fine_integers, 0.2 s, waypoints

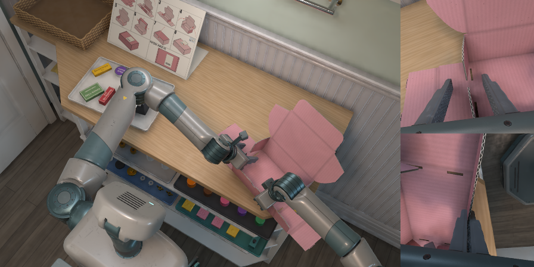R 484 -194 902, 15 28 -95, -94 34 -5, 3. L 615 -72 899, 61 -22 -76, -35 -94 0, 60. Base. Camera -110 -291 2224, 45 27 -85, 54 -84 2
48408,-19430,90187,-16371,23232,2102,251,61538,-7193,89936,27974,-4993,10227,6025,0,0,0

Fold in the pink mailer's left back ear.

48389,-19482,89004,-16387,23279,2150,0,61647,-7235,89829,27975,-4951,10186,6025,-1,-1,-5
